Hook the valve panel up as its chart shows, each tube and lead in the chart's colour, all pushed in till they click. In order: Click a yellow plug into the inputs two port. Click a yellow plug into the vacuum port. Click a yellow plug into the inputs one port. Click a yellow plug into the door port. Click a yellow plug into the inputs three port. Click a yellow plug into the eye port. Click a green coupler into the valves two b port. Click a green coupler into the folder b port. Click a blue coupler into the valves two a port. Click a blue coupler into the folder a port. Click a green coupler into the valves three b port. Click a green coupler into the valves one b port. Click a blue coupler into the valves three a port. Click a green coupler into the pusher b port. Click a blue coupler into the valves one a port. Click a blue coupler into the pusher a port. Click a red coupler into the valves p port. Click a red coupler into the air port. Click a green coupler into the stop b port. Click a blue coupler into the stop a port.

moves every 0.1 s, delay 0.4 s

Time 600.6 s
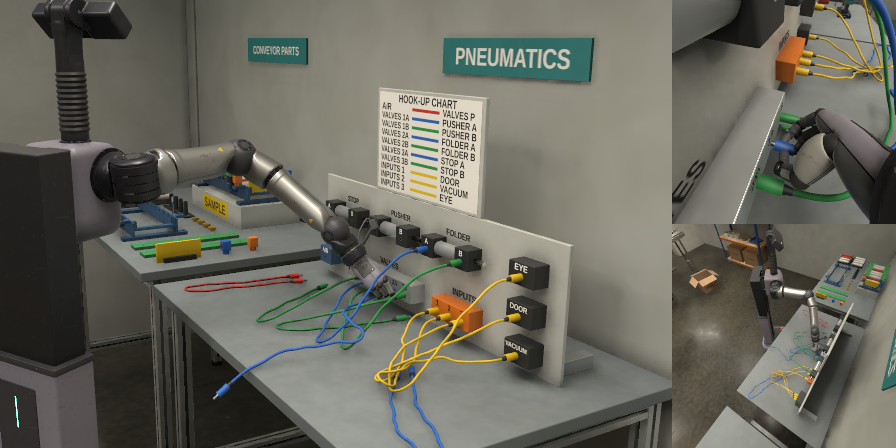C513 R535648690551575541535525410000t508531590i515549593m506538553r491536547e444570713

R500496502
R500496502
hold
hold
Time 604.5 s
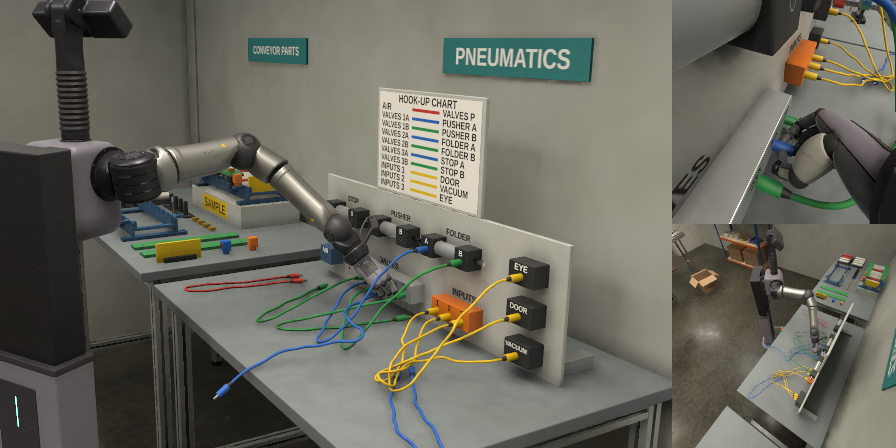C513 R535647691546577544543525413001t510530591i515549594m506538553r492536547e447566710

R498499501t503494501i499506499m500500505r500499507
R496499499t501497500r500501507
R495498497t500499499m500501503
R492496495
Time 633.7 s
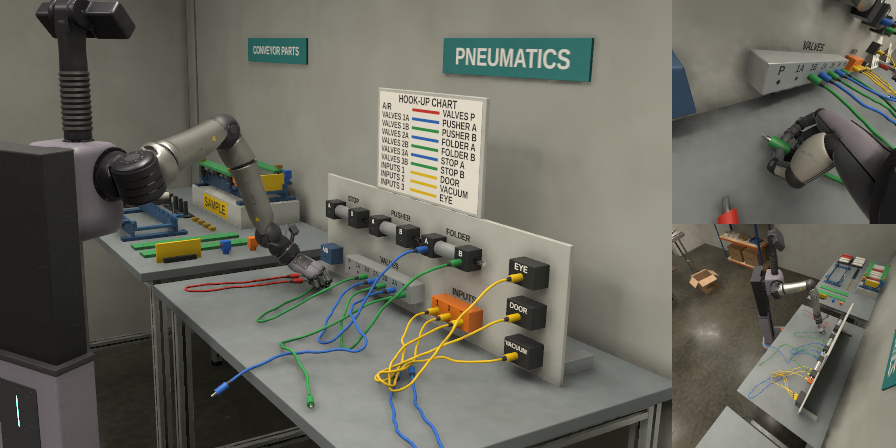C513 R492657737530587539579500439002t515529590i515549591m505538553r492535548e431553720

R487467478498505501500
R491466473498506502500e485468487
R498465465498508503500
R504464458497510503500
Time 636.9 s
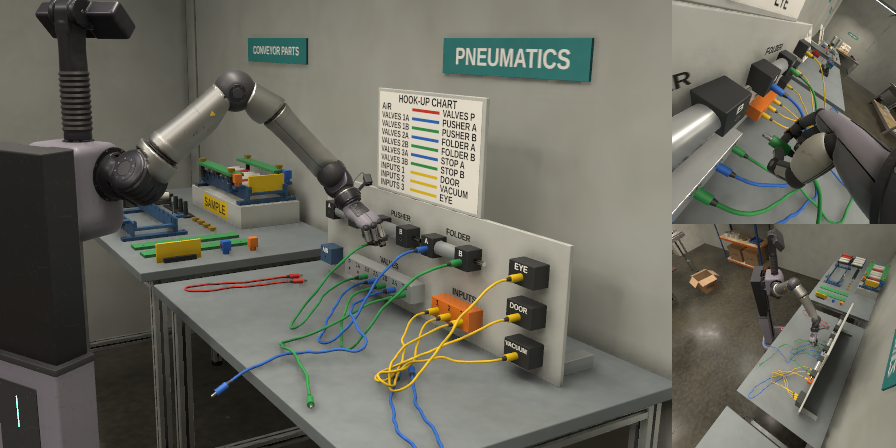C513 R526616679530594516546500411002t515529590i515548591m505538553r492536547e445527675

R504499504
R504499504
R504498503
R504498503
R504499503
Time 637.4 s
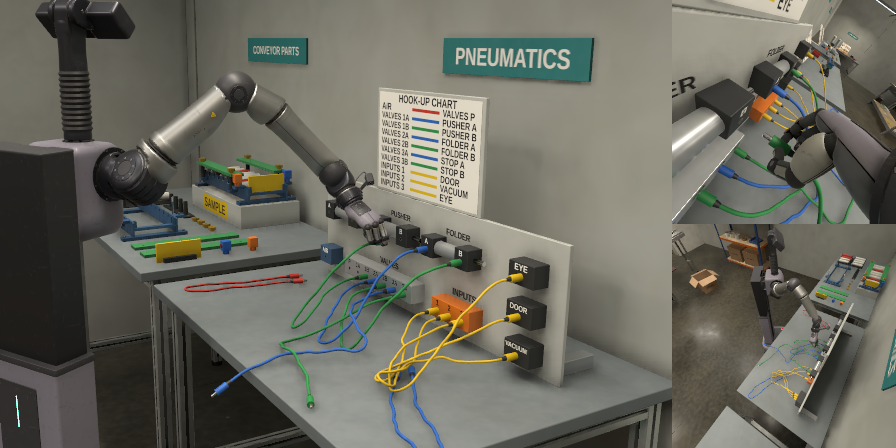C513 R527616680530594516546500411002t515529590i515548591m505538553r492536547e446528675

R504499504
R504499504
R504499504
R504498504
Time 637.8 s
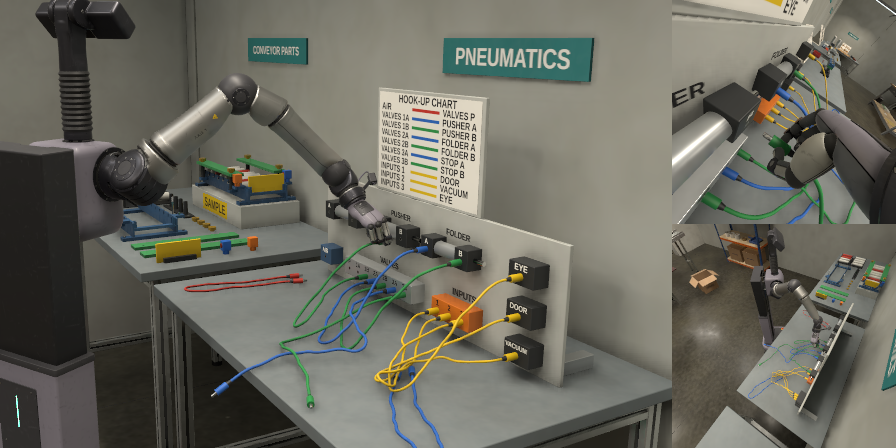C513 R529615681530594516546500411002t515529590i515548591m505538553r492536547e447529675

R504498504
R504499503
R504499503
R504499503
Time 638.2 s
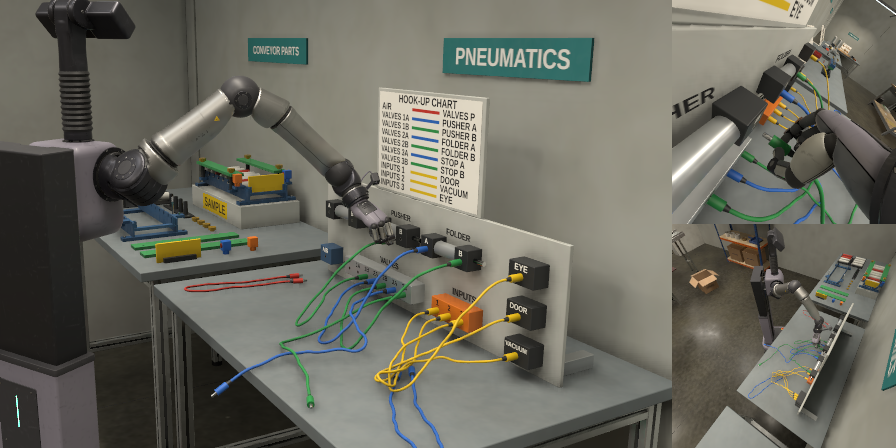C513 R531615682530594516546500411002t515529590i515548591m505538553r492536547e448531675

R504499503
R504499503
R504499503
R504498503
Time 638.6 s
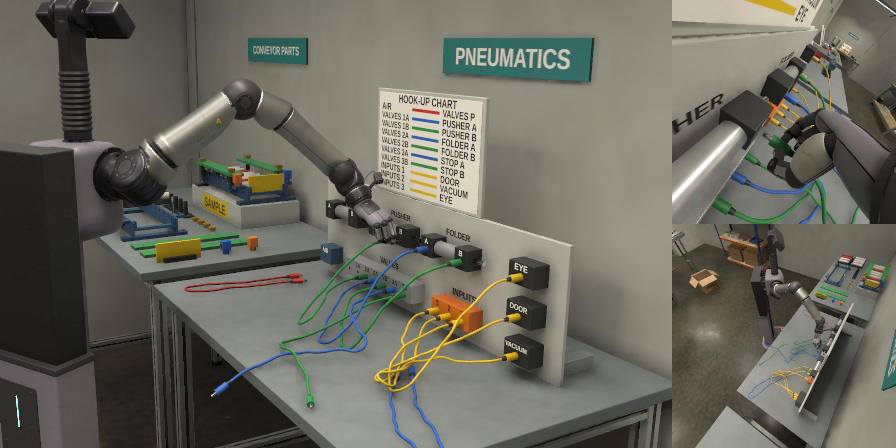C513 R533615683530594516546500411002t515529590i515548591m505538553r492536547e449532675

R504498503
R504499504
hold
R502499503
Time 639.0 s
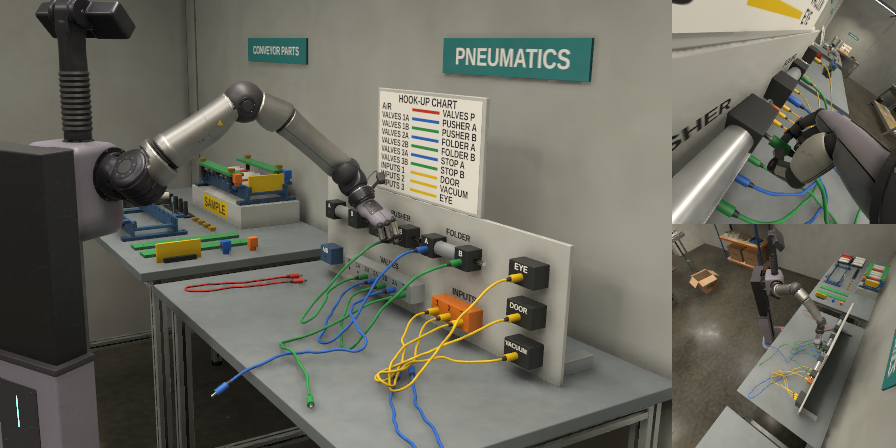C513 R534615684530594515546500411002t515529590i515548591m505538553r492536547e450534676

hold
hold
hold
hold
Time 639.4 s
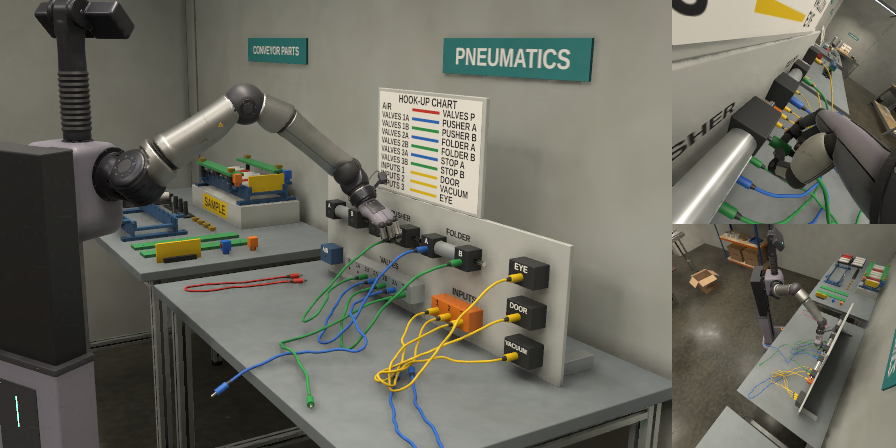C513 R535615684530594515546500411002t514529590i515548591m505538553r492536547e451535676

hold
hold
hold
hold
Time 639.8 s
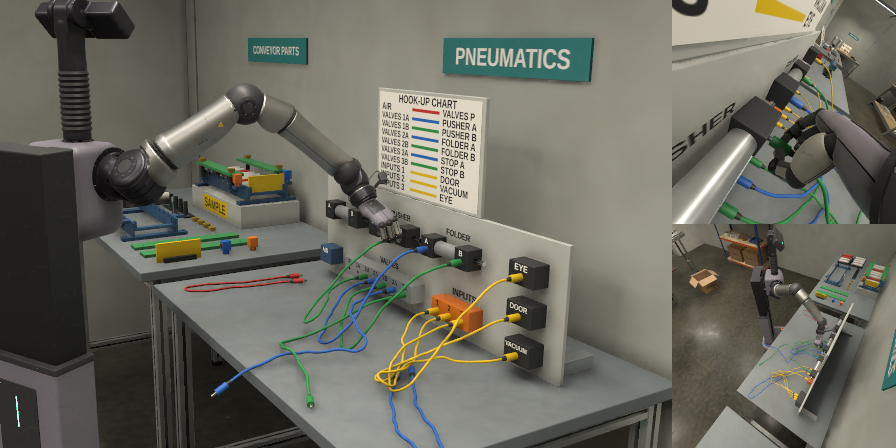C513 R535615684530594515546500411002t514529590i515548591m505538553r492536547e451535676

hold
R502498505
R504498508
R506498510
R507498511
R508498512
R508499513
hold
R504499512
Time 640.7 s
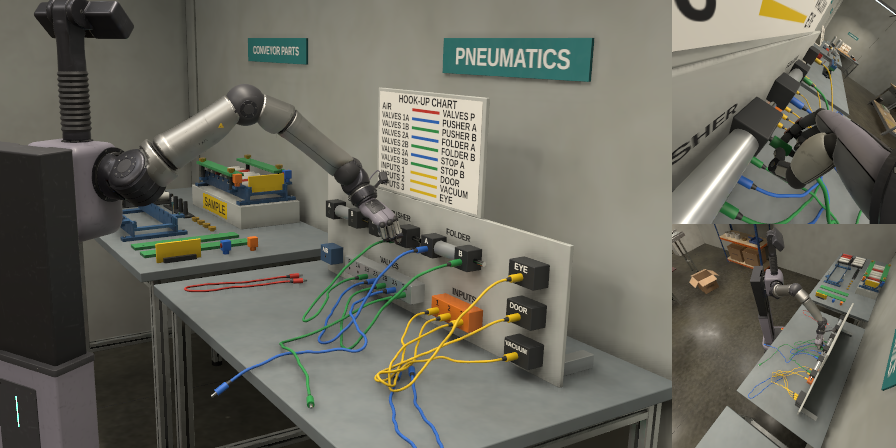C513 R536615685530594515545500411001t513529590i515549592m505538553r492536547e452536676

hold
hold
Rt504516490i504481488
R503499510t501506497i501492497
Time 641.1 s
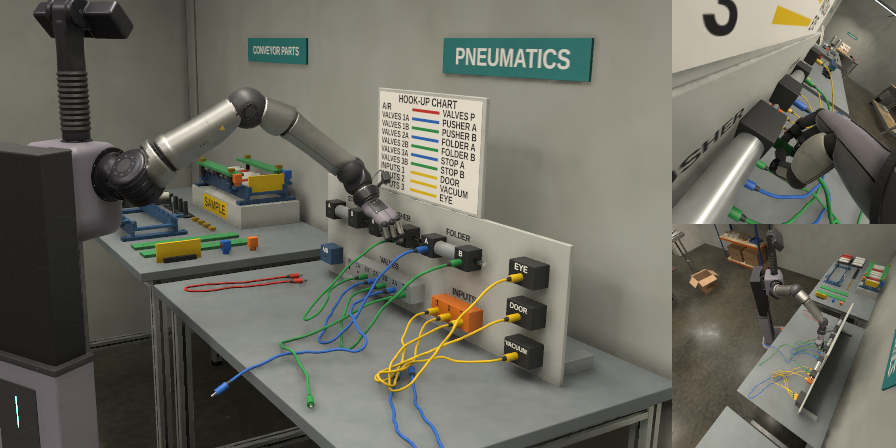C513 R537615686530594515545500411001t513530590i515549592m505538553r492536547e452537677

R502499508t500499500i500499500
R500499505t501497500i500501500
R497500502t501495501i500501499
R494499498t500495501i500501499
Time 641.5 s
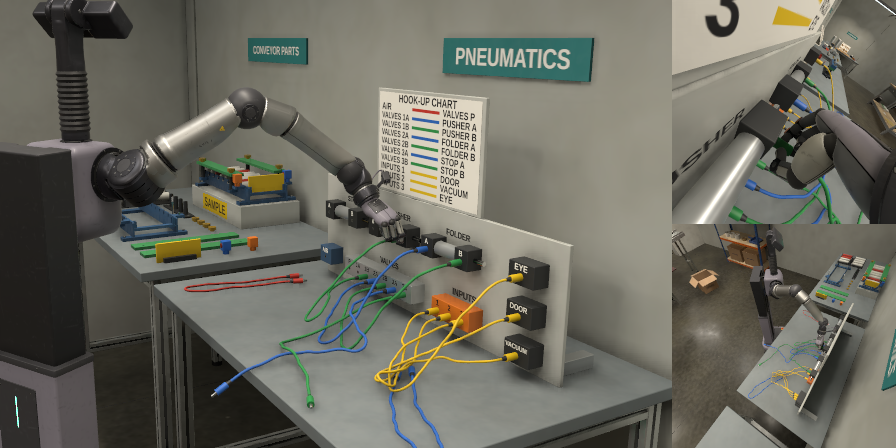C513 R537615686530594515545500411001t512530589i515550592m505538553r492536547e452537677

R492496495t500491502i500506498m500499504r500499504
R489494493m500498506
R486491491t501495500m500499506r500499505
R483488490i500501500m500500505r500499505e488483496
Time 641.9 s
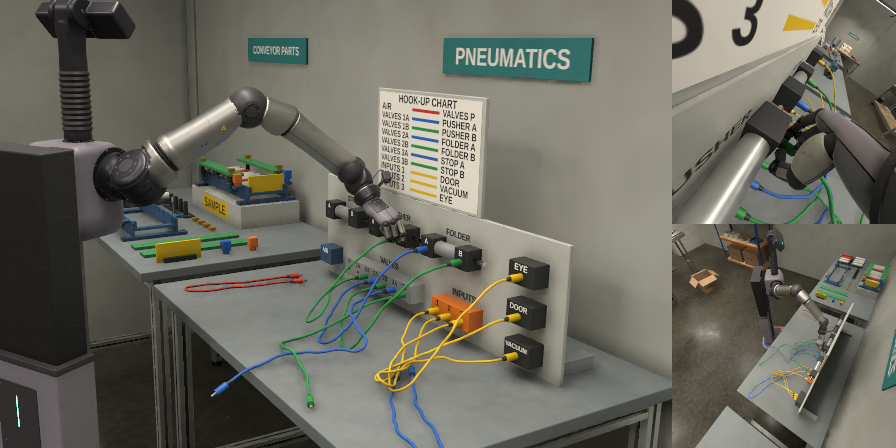C513 R537615687530594516546500411007t513527589i514555593m505538553r492536547e452536676

R479483488i500499500m500501504e484478494
R475478486e479474491
R470475479500501501500e476472486
R466476472500502501500e472471484
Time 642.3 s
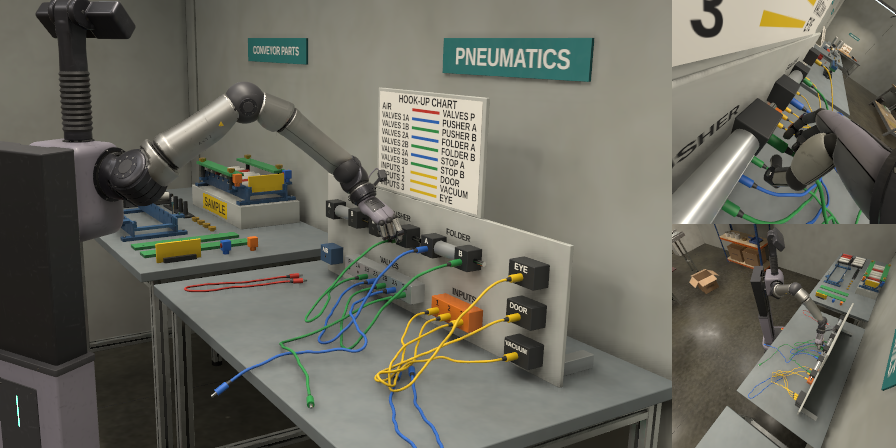C513 R534614685530594516546500411016t513520591i514560591m505536559r492534552e449532675

R463480463499504502500e468472492
R461485457499505502500e466474503
R461492452498506503500e468479514
R462499451499506503500e474485518
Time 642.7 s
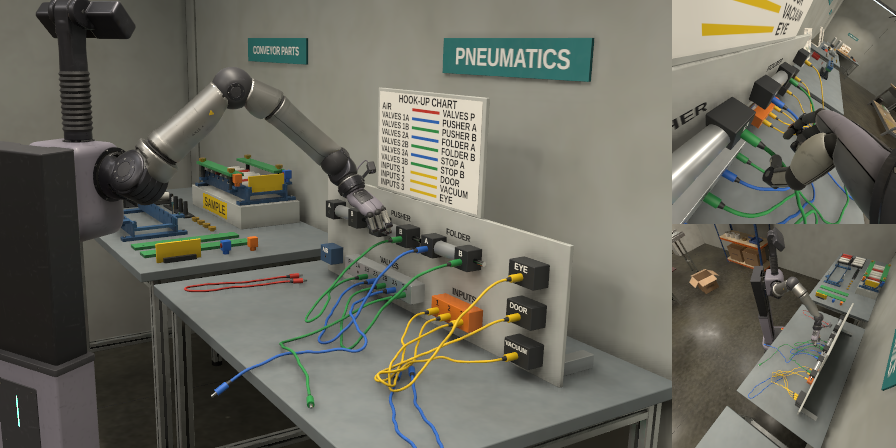C513 R525607679530594516546500411016t514519590i514559591m505537562r492534555e441522671

R464509450498507503500e485493515
R466518451498507503500e495499511
R468526451498507504500e505505509
R469530451499507504500e512510511
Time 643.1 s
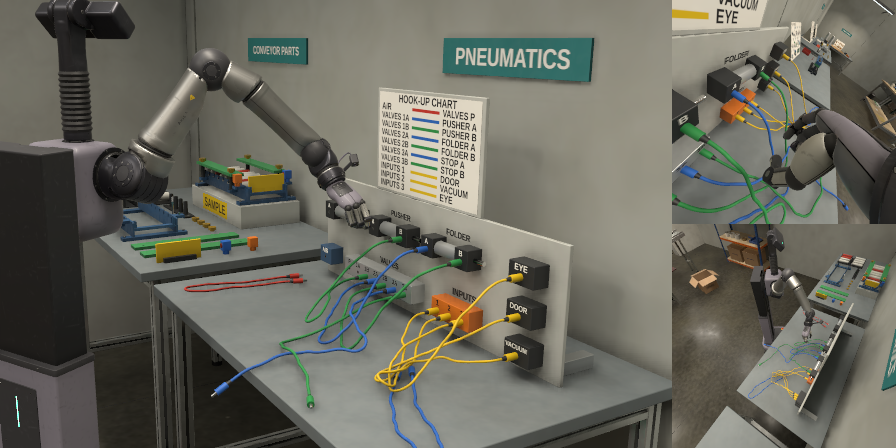C513 R511602662529595513540500408016t514519590i514559591m505537562r492534555e430514674

R469531451499508504500e518515514
R469531452499508504500e523520516
R469530454498508504500e527525518
R471528457498507503500
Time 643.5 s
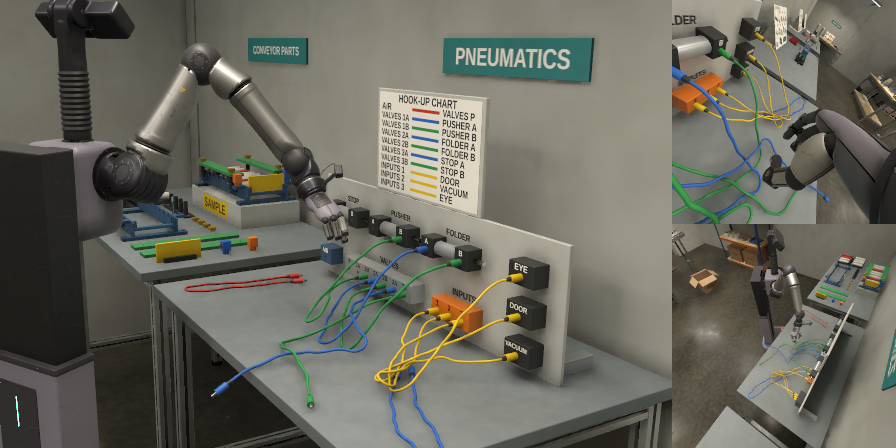C513 R501609647526596510533500406016t514519590i514559591m505537562r492534555e429515677

R477522465499505503500
R483516475499504502500
R490508486
hold
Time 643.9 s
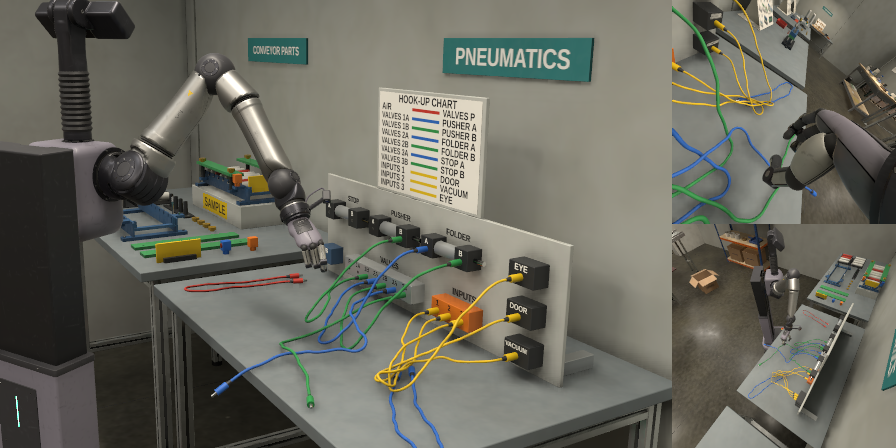C513 R491620630522597506525501403016t514519590i514559591m505537562r492534555e438523684

hold
hold
hold
hold
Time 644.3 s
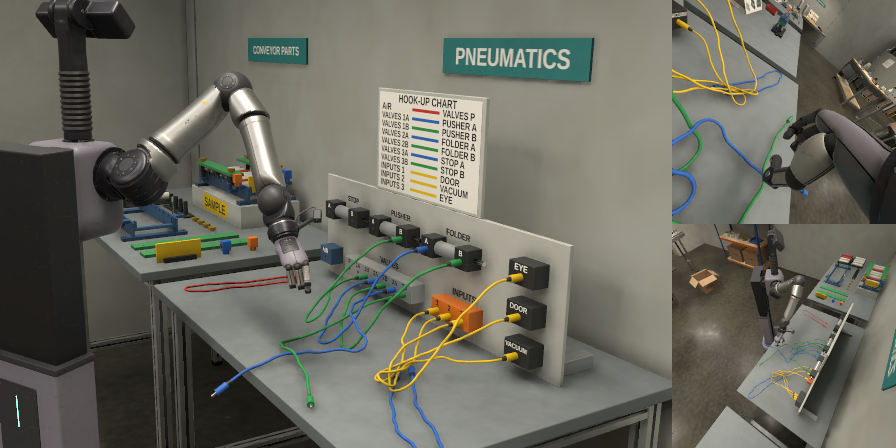C513 R485625622520598504520500402016t514519590i514559591m505537562r492534555e443530688

R499500501
R500500502
hold
hold
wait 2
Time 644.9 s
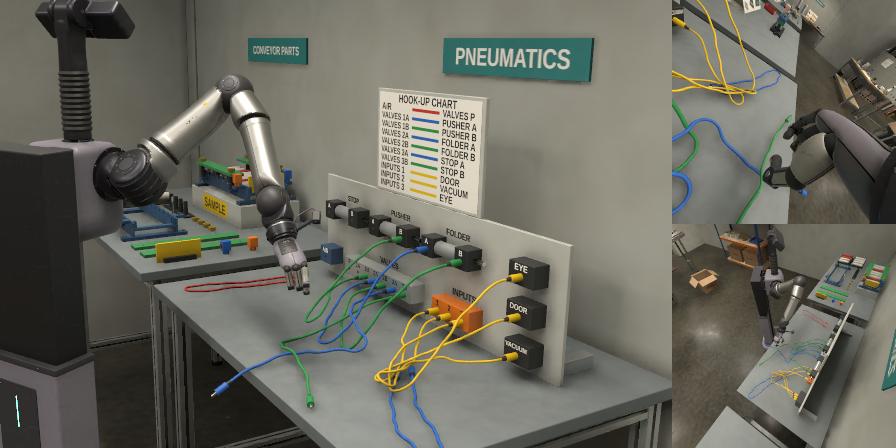C513 R485625622520598504520500402016t514519590i514559591m505537562r492534555e443530688

B499498500
B496492500
B491484500
R500501498 B486476500
B481467500
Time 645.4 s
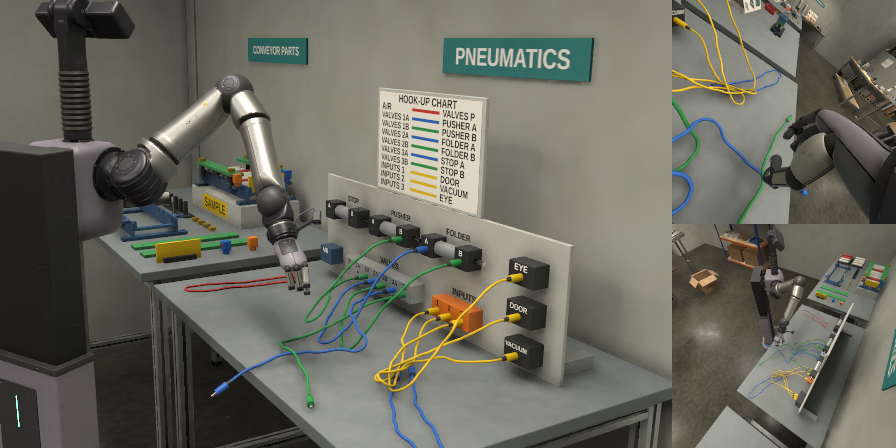C513 R486625622521598504520500402016t514519590i514559591m505537562r492534555e443530688

B477460499
B473453499
B470448499
B468443500
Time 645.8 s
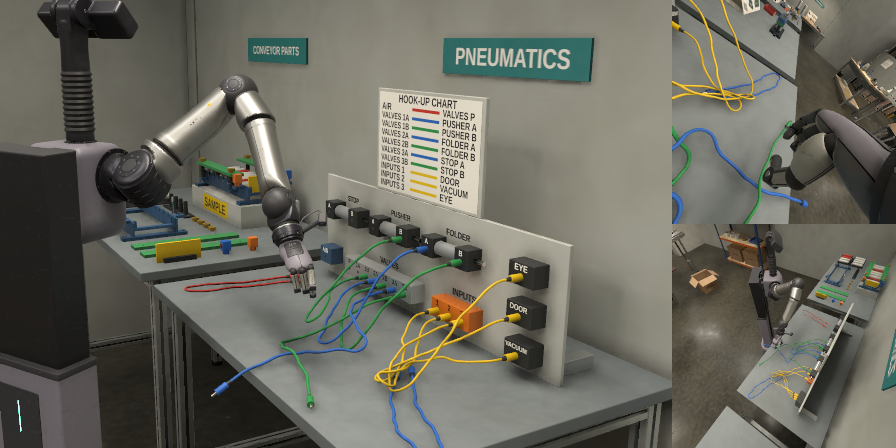C513 R491625613521598504520500402016t514519590i514559591m505537562r492534555e449530679

B466440499
B465438499
B464437499
B464438500
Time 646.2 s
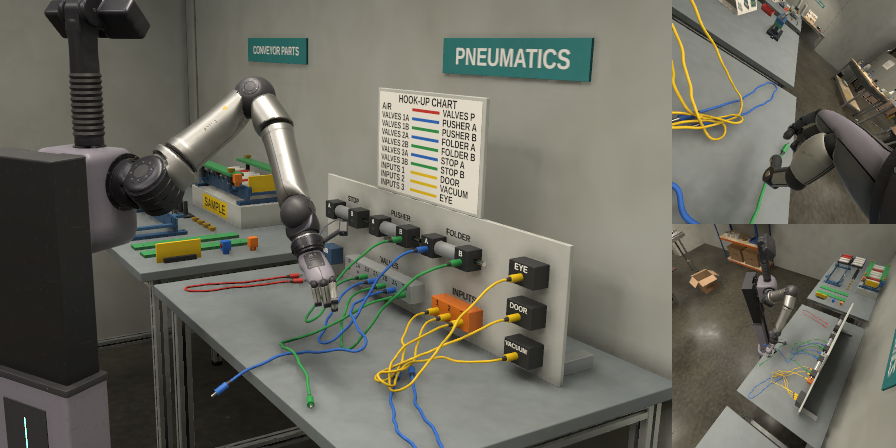C513 R503625591520598504520500402016t514519590i514559591m505537562r492534555e461530657

B465439499
B467442499
B469445499
B472451500
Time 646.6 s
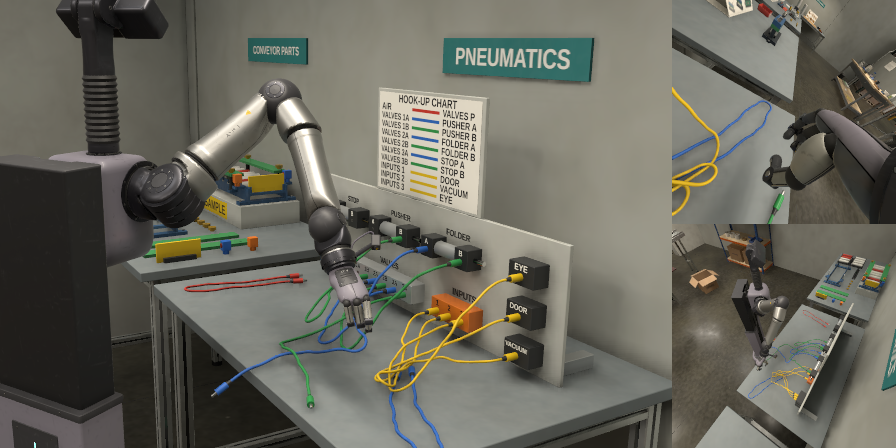C513 R517626565520598504520500402016t514519590i514559591m505537562r492534555e475530631

B476457500
B480464500
B484471499
B488479499
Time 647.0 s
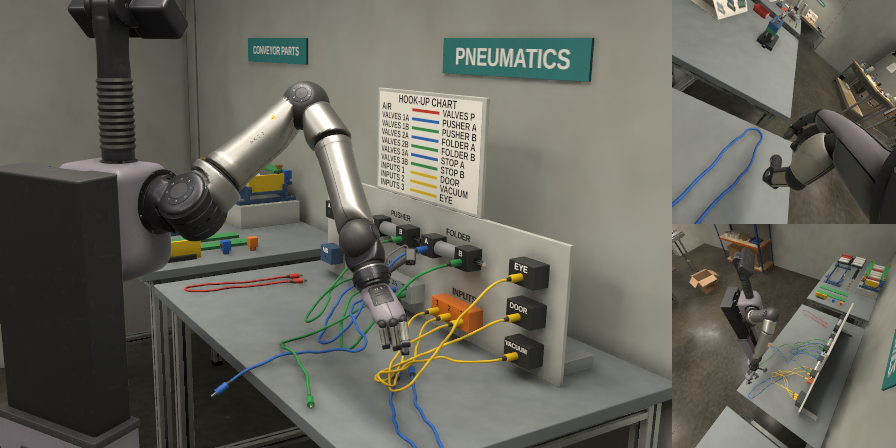C513 R530626542520598504520500402016t514519590i514559591m505537562r492534555e488530608

B493488500
hold
hold
hold
